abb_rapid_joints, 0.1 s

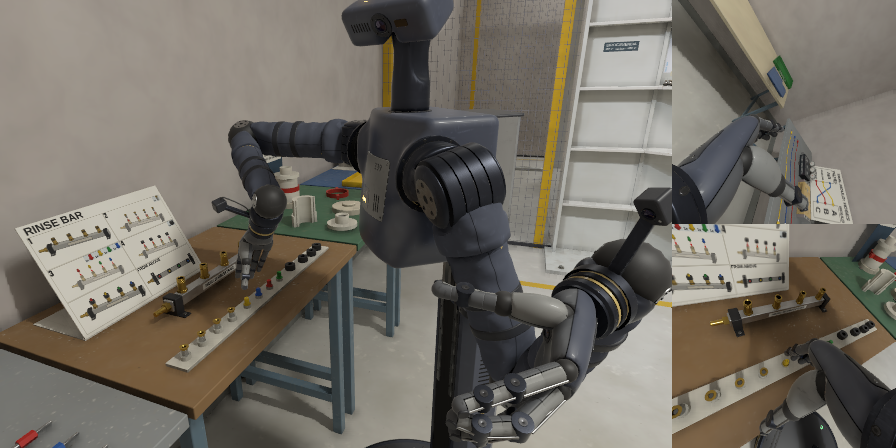R joints 93 39 -115 136 -117 99 13, 388 -182 123, 27 23 -94, 7 -97 -22, 96, tips 15 -12 123, 21 106 124, 4 106 125, -13 107 122, -28 104 102. L joints -16 9 103 143 88 -85 84, 221 495 362, 95 -30 5, -29 -90 33, 96, tips 15 12 123, 21 -106 124, 4 -106 125, -13 -107 122, -28 -104 102. Torso joints 737. Base. Camera 385 766 575, -22 -92 -33, -97 25 -3
T_ROB_R: MoveAbsJ [92.8,38.9,-114.8,135.6,-116.7,99.0,12.8], vmax, fine, tool0;
T_ROB_R: g_MoveTo 96.0;
T_ROB_R: Set_thumb [15.0,-12.1,123.1];
T_ROB_R: Set_index [21.1,105.7,124.2];
T_ROB_R: Set_middle [4.0,106.4,125.3];
T_ROB_R: Set_ring [-12.5,106.7,121.6];
T_ROB_R: Set_little [-28.1,104.4,102.2];
T_ROB_L: MoveAbsJ [-15.7,9.0,103.4,142.8,87.8,-84.8,83.7], vmax, fine, tool0;
T_ROB_L: g_MoveTo 96.0;
T_ROB_L: Set_thumb [15.0,12.0,123.1];
T_ROB_L: Set_index [21.1,-105.6,124.2];
T_ROB_L: Set_middle [4.0,-106.2,125.3];
T_ROB_L: Set_ring [-12.6,-106.9,121.5];
T_ROB_L: Set_little [-28.2,-104.4,102.2];
Set_torso [737.1];
Set_base [0.0,0.0,0.0];

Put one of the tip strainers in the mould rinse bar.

T_ROB_R: MoveAbsJ [94.3,37.6,-118.6,136.4,-124.0,101.5,9.4], vmax, fine, tool0;
T_ROB_R: Set_thumb [14.9,-12.0,123.1];
T_ROB_R: Set_index [21.1,105.6,124.2];
T_ROB_R: Set_middle [3.9,106.3,125.3];
T_ROB_R: Set_ring [-12.6,106.7,121.6];
T_ROB_R: Set_little [-28.2,104.3,102.2];
